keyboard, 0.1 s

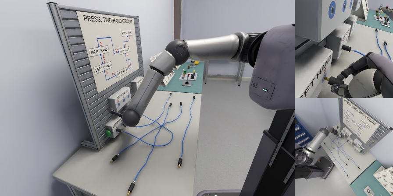R -141 418 562, -52 80 28, 46 0 89, 3, tips 12 29 105, 13 50 106, 5 38 52, -8 36 47. Base. Camera 479, -4 44 90, 100 8 0

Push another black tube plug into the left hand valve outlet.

> a3 w1 x3 thumb 0 -1 1 index 0 0 1
